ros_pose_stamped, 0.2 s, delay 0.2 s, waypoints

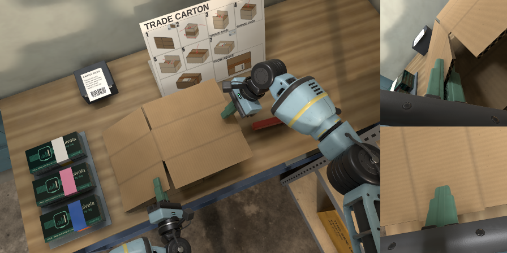R 602 -211 134, -4 49 -87, 100 7 0, 0. L 474 53 84, 99 -2 -15, -14 -49 -86, 3. Base. Camera 308 -2 967, 33 -10 -94, -32 -95 -1
right_pose: {position: {x: 0.6020, y: -0.2113, z: 0.1337}, orientation: {x: -0.659, y: -0.708, z: -0.173, w: 0.186}}
right_gripper: {position: 0.0000}
left_pose: {position: {x: 0.4737, y: 0.0535, z: 0.0843}, orientation: {x: -0.652, y: 0.387, z: -0.568, w: 0.320}}
left_gripper: {position: 0.0030}
base: {forward: 0.0000, left: 0.0000, turn_left: 0.000}

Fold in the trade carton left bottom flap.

right_pose: {position: {x: 0.6008, y: -0.1760, z: 0.1612}, orientation: {x: -0.659, y: -0.710, z: -0.170, w: 0.181}}
right_gripper: {position: 0.0001}
left_pose: {position: {x: 0.4723, y: 0.0816, z: 0.1191}, orientation: {x: -0.684, y: 0.287, z: -0.627, w: 0.238}}
left_gripper: {position: 0.0005}
base: {forward: 0.0003, left: -0.0003, turn_left: 0.000}
